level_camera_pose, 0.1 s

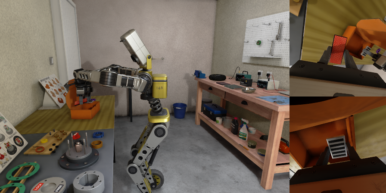R -476 417 1521, 0 100 0, 3 0 100, 51. L -442 342 1252, -15 93 35, -26 -37 89, 41. Base. Camera 514, 0 24 97, 100 1 0
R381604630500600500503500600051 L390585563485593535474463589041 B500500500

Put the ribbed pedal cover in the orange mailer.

R380613631500600499504501600032 L390585563485593535474463589024
